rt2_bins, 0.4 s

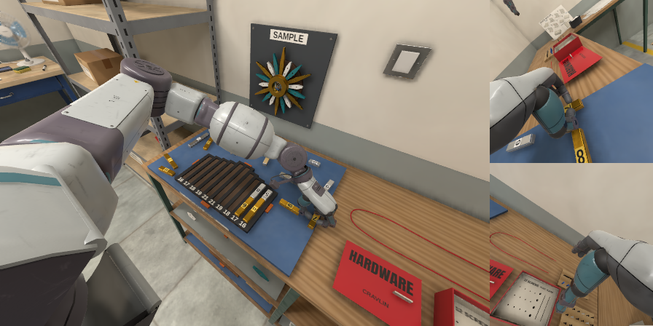R 556 -414 319, 0 0 -100, 100 0 0, 119, tips 21 -14 152, 30 130 154, 6 130 155. L 568 66 28, 1 -12 -99, -2 99 -12, 4, tips 24 -40 133, 27 -75 136, 9 -54 87. Base. Head 39 44. Camera 168 51 619, 56 45 -70, 63 -78 0

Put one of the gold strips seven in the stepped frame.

0 128 128 128 128 128 128 0 128 128 128 128 128 128 128 128 128 114 156 156 128 128 128 255 128 128 128 128 128 128 128 128 124 128 128 128 128 128
